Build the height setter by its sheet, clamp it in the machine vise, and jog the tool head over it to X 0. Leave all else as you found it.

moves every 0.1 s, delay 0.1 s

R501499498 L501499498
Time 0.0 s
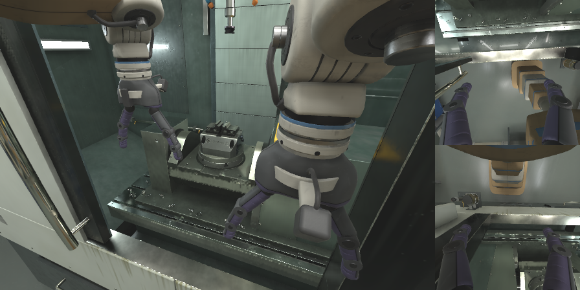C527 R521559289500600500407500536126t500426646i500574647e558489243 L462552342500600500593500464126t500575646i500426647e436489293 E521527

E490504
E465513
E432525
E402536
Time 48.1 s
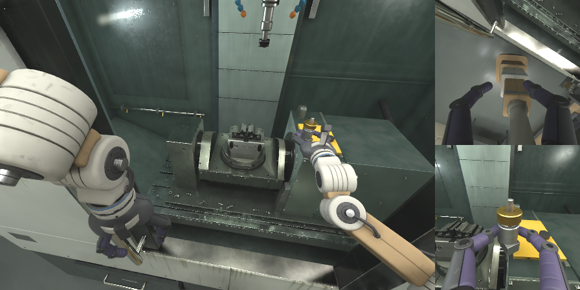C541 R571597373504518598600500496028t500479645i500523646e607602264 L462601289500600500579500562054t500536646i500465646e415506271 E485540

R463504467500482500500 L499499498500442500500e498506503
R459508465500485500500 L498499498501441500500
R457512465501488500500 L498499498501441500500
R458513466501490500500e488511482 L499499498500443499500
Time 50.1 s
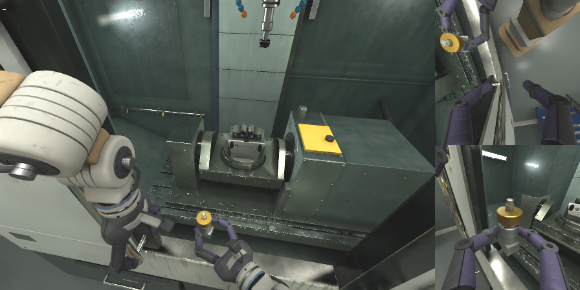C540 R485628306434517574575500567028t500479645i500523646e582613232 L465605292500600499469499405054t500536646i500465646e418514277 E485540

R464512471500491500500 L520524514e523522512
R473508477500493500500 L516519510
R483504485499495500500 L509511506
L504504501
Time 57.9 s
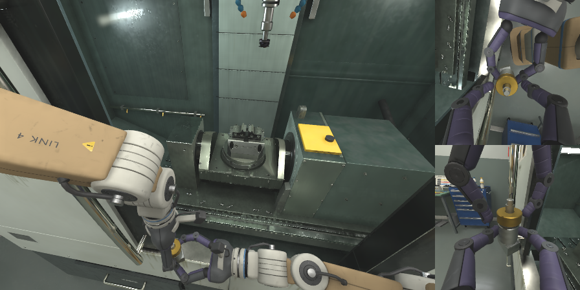C541 R473633296403518519519500598028t500479645i500524646e593609264 L472623297500600500521500402048t500532646i500468647e434516278 E485540

R499498498500505501500 L500499498500449500500
R499498498500506501500 L500499498500441500500
R499498497500505500500 L499499498501442500500
R499498497500505500500 L499499498501442500500
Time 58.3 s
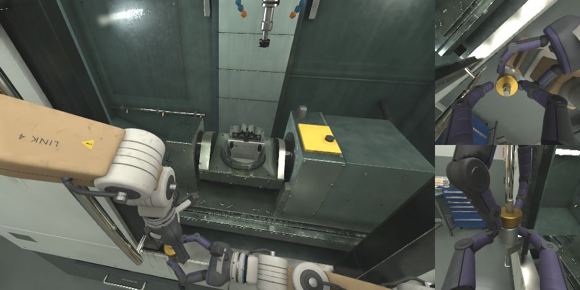C541 R473633296405518526527500596028t500479645i500524646e592610260 L472624297500600500588500453048t500532646i500468647e431521280 E485540

R499498498501506500500 L499499498500442500500
R499497498501506500500 L500499498500441500500
R499497498500505500500 L499499499500442500500
R499498498500505500500 L499499498500441500500
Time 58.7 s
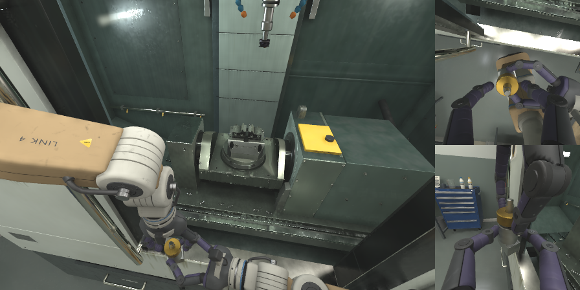C541 R473633296407517533533500594028t500479645i500524646e591612255 L472623297500600500597500524048t500532646i500468647e428526281 E485540

R499498498500506500500 L499499498500443500500
R499498497500506500500 L500499498500441500500
R499498497500506500500 L500499499500442500500e497510502
R499498498500505500500 L500499499500442500500e501500500
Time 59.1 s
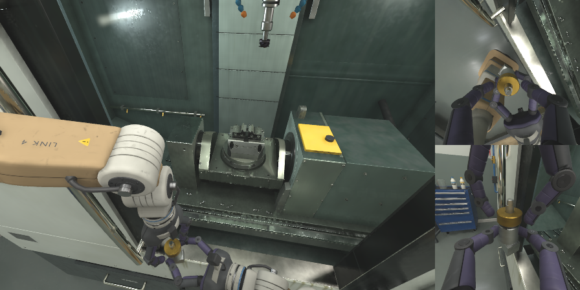C541 R473633296410518540541500591028t500479645i500524646e589613250 L472624297501600500547500588048t500532646i500468647e426531282 E485540

R499498498500505500500 L499499498500443500500
R500498498501506500500 L499499498500442500500e502497499
R499497498501506500500 L500498498500441500500
R499498497500505500500 L500498498500442500500e502499500
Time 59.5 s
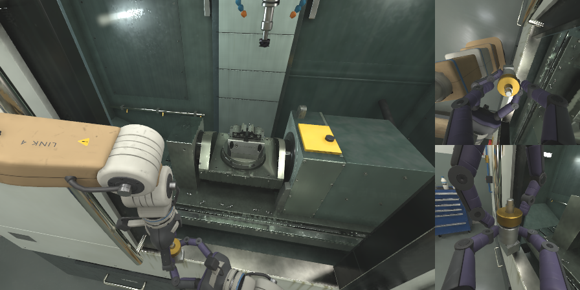C541 R473633296414518548549500587028t500479645i500524646e587614245 L473623297500600500458500591048t500532646i500468647e426530282 E485540

R499498498500505500500 L500499498500441500500
R499498498500506500500 L499499499500442500500e501498500
R499498498500506500500 L499499499500441500500
R499497497500506500500 L499498499500441500500e500499500
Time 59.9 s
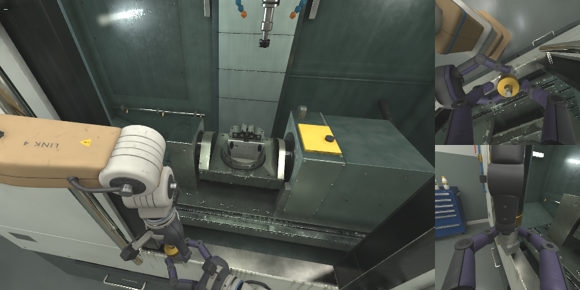C541 R473633296418518554555500584028t500479645i500524646e584614240 L472624297500600500408500540048t500532646i500468647e426531282 E485540

R500498498501505500500 L499499498500441500500e499501500
R499498498501505500500 L500499498500441500500e500499500
R499499498500506500500 L500499499500441500500e500499500
R499497498500506500500 L500498499500441499500
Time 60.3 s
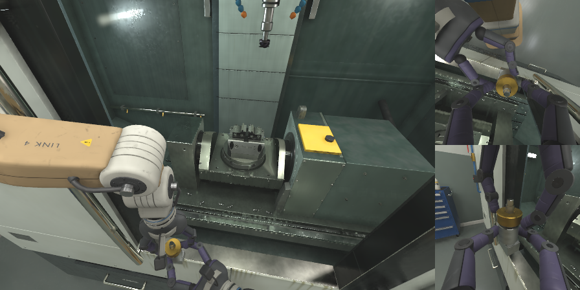C541 R473633296422517560561500579028t500479645i500524646e580615236 L472624297500600500408500460048t500532646i500468647e427531282 E485540

R500498498500506500500 L499499498500441500500e499500500
R499498497500505500500 L500499498500441500500
R499498498500504500500 L500499499501454500500e500502500
L500499499500477500500
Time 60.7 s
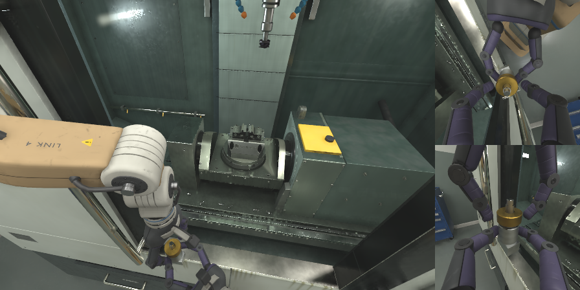C541 R473633296427518566567500574028t500479645i500524646e577614232 L472624297500600500467500406048t500532646i500468647e426532283 E485540

L499498499500493500500
hold
L500499498
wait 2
L500499499t500495500i500505500
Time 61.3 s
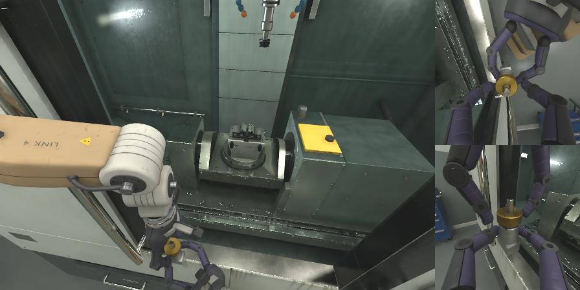C541 R473633296427518566567500574028t500479645i500524646e577614231 L472623297500600500469500405048t500532646i500468647e426532283 E485540

L501499500
Lt500495500i500505500
L500498499500504500500t500495500i500505500
R500498498501498500500 L499498499500523500500t500495500i500505500
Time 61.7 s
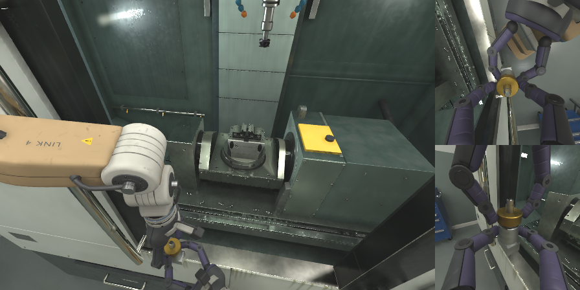C541 R473633296427518566567500574028t500479645i500524646e577614231 L472623297500600500464500407037t500527646i500473647e426532283 E485540

R500498498501496500500 L499499499500544500500t500499500i500502500
R501497499500495500500 L500499499500556500500t500488496i500519494
R501497499500494500500 L500499499501559500500t500475490i500535484e505487498
R501497499500494500500 L500498499500558500500t500467484i500545475
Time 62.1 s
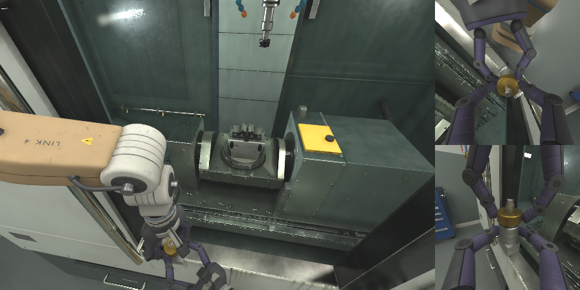C541 R473633296423518561562500578028t500479645i500524646e580614235 L472624297500600500414500449033t500525646i500476646e428528282 E485540

R500498499500494501500 L500498499500559500500
R500499499500494500500 L500499499500559500500t500467484i500544475e506488497
R500498499501494500500 L500498499500559500500
R500498499501494500500 L500497499500559500500i500545475
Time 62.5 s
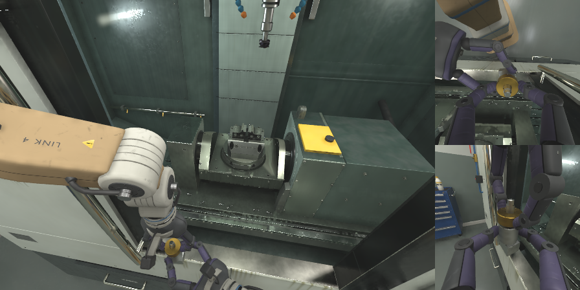C541 R473633296418517555556500583028t500480645i500524646e583614240 L472624297500600500404500529032t500524645i500476646e430523281 E485540

R500498499500494500500 L500498499500559500500e508488496
R500498499500494500500 L500498498500559500500
R500498499500495500500 L501498498500558500500e504494498
R500498499501495500500 L500498499500558500500
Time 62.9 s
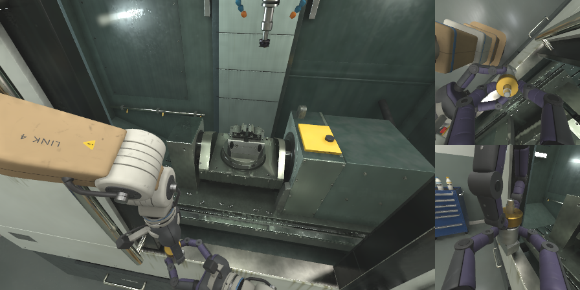C541 R473633296414517547548500588028t500479645i500524646e586614244 L472624297500600500467500594032t500524645i500476646e433519279 E485540

R500498499500494500500 L500498499500558500500e500500500
R500498500500494500500 L499498499500559500500
R500498500500494499500 L499498499500558500500e498500500
R500498499501494500500 L499498498500558500500
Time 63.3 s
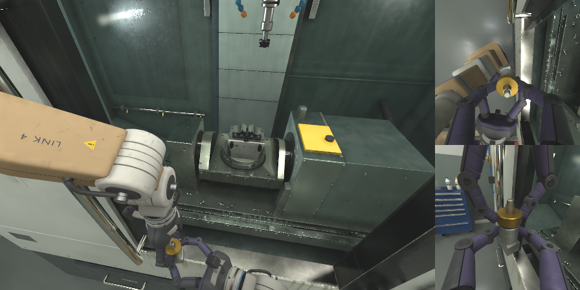C541 R473632296410518540541500591028t500479645i500524646e589613250 L472624297500600500547500588032t500524645i500476646e433518279 E485540

R500498499501495500500t500530485i500453472 L500498498500558500500e498502501
R500498499500495500500 L500498498500559500500e498503501
R500498500500494500500 L500498499500559500500
R499498500500494500500 L499498499500558500500e498500500
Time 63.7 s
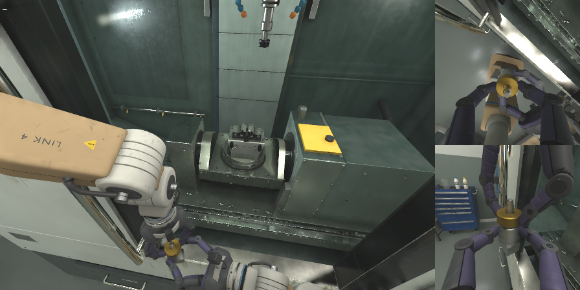C541 R473632296407517533533500594028t500479645i500523646e591612254 L472624297499600500597501524032t500524645i500476646e434518279 E485540

R499498499500494500500 L499498498500558500500
R499498499500494500500 L499498498500558499500e497502501
R500498499500495500500 L500498498500558499500e497502501
R500498500500495500500 L500498498500559500500e498502501
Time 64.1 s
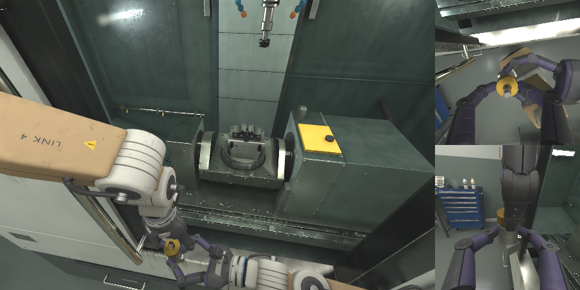C541 R473632296405517527527500596028t500479645i500523646e592611259 L472624297500600500589500454032t500524645i500476646e433519279 E485540

R499498499500494500500 L499499498500559500500
R500498499500494500500 L499498499500559500500
R500498499500495500500 L499498499500555500500
L499498499500535500500
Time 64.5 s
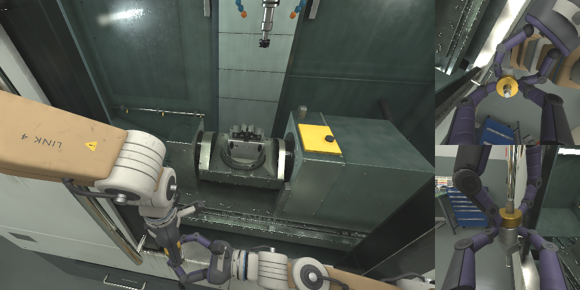C541 R473632296403517519520500598028t500479645i500524646e593609263 L472624297500600500527500404032t500524645i500476646e435516278 E485540

R499498498501498500500 L499498498500514500500
Lt500470487i500542478
Lt500476491i500535485
Lt500484495i500524492
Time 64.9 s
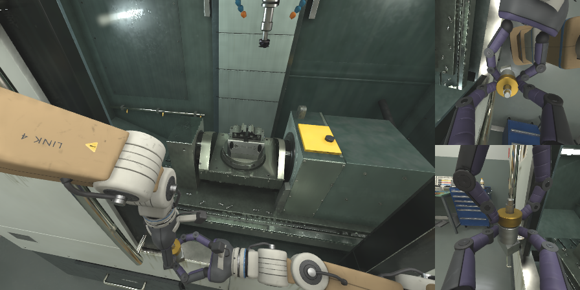C541 R473633296403517518518500598028t500479645i500523646e593609264 L472624297500600500515500401033t500525646i500475646e436516278 E485540

R500498499500500500500 Lt500494499i500509498
Lt500501500i500499500
R499498499 Lt500502500i500497500
Lt500504499i500496499
R499498498 Lt500506500i500494500
Li500495500
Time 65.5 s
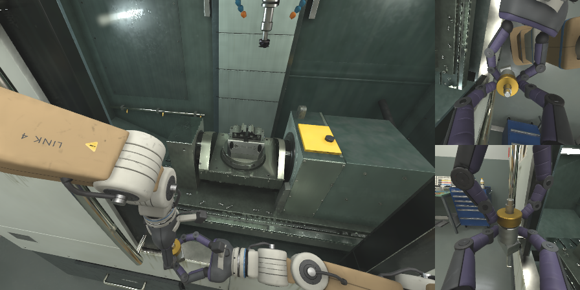C541 R473633296403517518518500598028t500479645i500523646e593609264 L472624297500600500515500401040t500528645i500472646e435516278 E485540

hold
R499497499500501500500 L499499498500496500500t500501500i500499500
R499498499500502500500e500500500 L499499498500477500500
R499498498500504500500e499501497 L499499499501456499500
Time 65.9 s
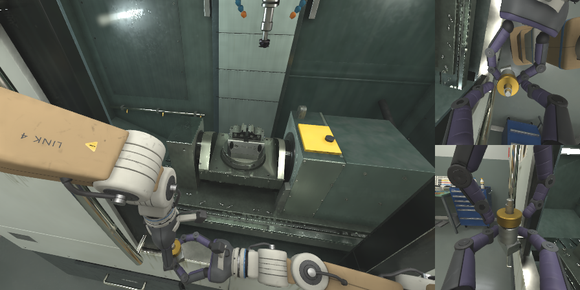C541 R473633296403517519520500598028t500479645i500523646e593609264 L472624297500600500528500404048t500533646i500468646e435516278 E485540

R499498497500505500500 L499499499501445499500
R499497497500506500500 L499499498500442500500
R499497498501506500500 L500499498500442500500
R500498498500506500500 L500499499500442500500
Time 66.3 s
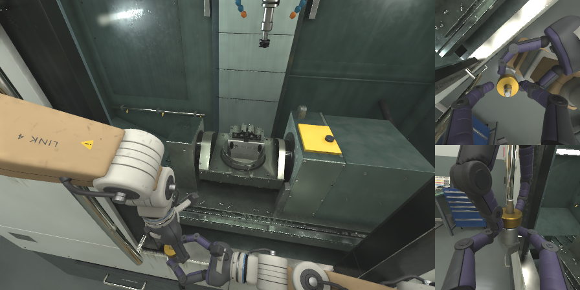C541 R473633296405518526526500597028t500479645i500523646e593610260 L472624297500600500583500445048t500533646i500468646e431521280 E485540

R499498498500505500500 L500499499500442500500
R499498498500506500500 L499499498500441500500
R499498498501506500500 L499499498500442500500
R499498497500505500500 L499499498500442500500
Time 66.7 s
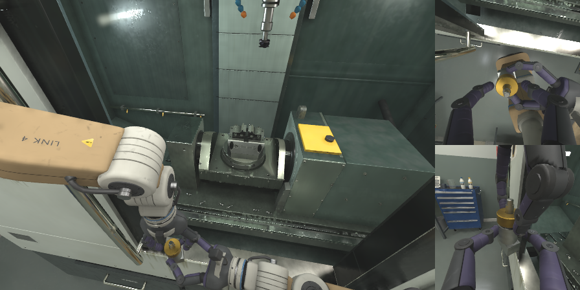C541 R473633296407518533534500594028t500479645i500523646e591612255 L472624297500600500597500524048t500533646i500468646e428526281 E485540

R499498497500505500500 L499499498500442500500
R499498498500506500500 L499499498500442500500e498508501
R499498498500506500500 L500499499500442500500
R499497497501505500500 L500499498500442500500e501504501
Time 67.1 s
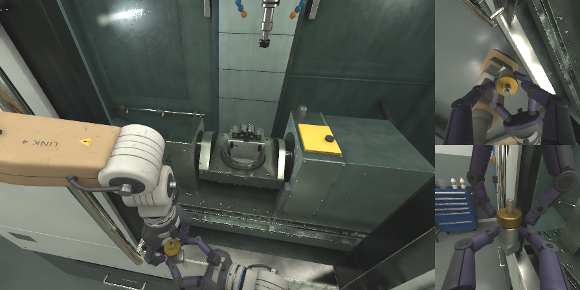C541 R473632296410518540541500591028t500479645i500523646e589613250 L472623297500600500549500587048t500533646i500468646e426530282 E485540

R499497497501505500500 L500498499500441500500
R499498498500506500500 L499498498500442500500e502499500
R499498498500506500500 L499499498500441500500
R499498497500505500500 L500499498500442500500e502499500
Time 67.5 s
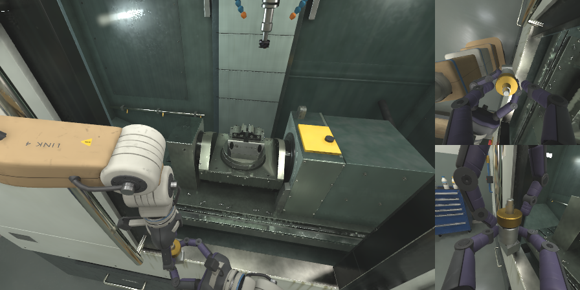C541 R473633296414518547548500588028t500479645i500523646e587614245 L472624297500600500468500595048t500533646i500468646e426531282 E485540

R499498498500505500500 L500499499500441500500e501499500
R499498498500506500500 L500499499500443500500e502496499
R499498498500506500500 L499499498500442500500
R499498497501506500500 L499498498500442500500e500499500
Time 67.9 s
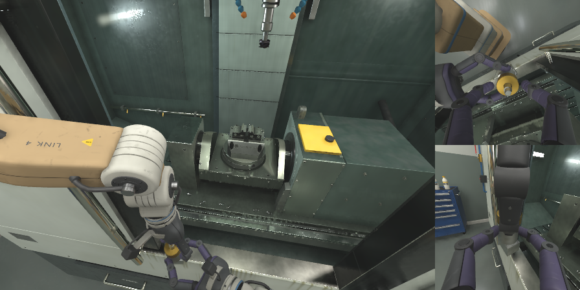C541 R473632296418518555556500583028t500479645i500523646e583614240 L472623297500600500405500531048t500533646i500468646e427531282 E485540

R499497498501505500500 L499498499500441500500e500499500
R499498498500505500500 L500499499500442500500e500500500
R500498498500505500500 L500499498500442499500e499501500
R500498498500506501500 L500498499500442499500
